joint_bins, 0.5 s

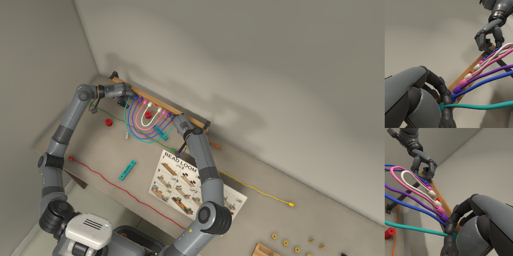R joints 128 50 -127 86 -134 -13 -105, 669 18 266, 45 35 -82, 41 74 54, 0, tips 18 38 108, 24 52 109, 6 45 63, -14 43 56. L joints 39 52 -1 83 108 -60 -49, 694 272 261, 45 -52 -72, -38 62 -69, 0, tips 17 -37 106, 24 -50 106, 6 -45 64, -14 -43 56. Torso joints 549. Base. Camera 93 -249 1465, 43 14 -89, 43 -90 7

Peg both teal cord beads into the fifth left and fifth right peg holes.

128 127 128 128 128 129 128 0 128 128 128 128 128 128 128 128 128 128 128 128 129 129 129 126 129 126 127 0 128 128 128 128 128 128 128 128 128 128 128 128 128 128 128 128
